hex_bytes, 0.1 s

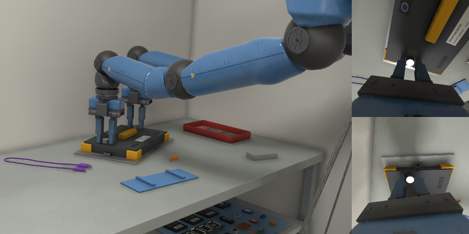R -110 408 1669, 0 100 0, 98 0 -20, 27. L -183 409 1470, 0 100 0, 98 0 -20, 27. Base. Camera 1317, 1 22 98, 100 -6 0

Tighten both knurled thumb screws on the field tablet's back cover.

8028067FA7FC7FF5C7DA880480080980B8125BDDA9801801803
